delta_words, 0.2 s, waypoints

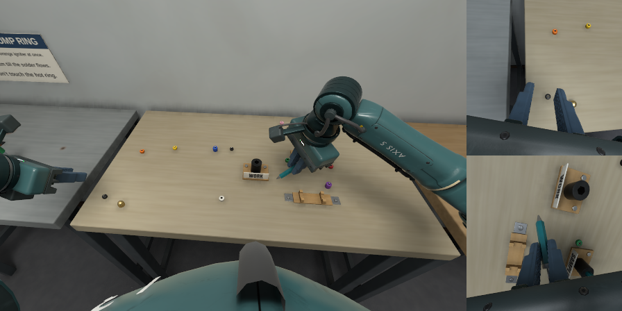R 152 382 340, -9 98 19, -37 -20 91, 11. L -365 365 299, 18 77 61, 95 3 -32, 30. Base. Head 5 45. Camera 473, 0 71 70, 100 0 0

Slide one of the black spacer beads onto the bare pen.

R left 13 up 5 away 7 tipaway 4 ccw 4 tipright 8 close 4 L right 5 down 45 near 4 tipnear 3 cw 2 B500500500
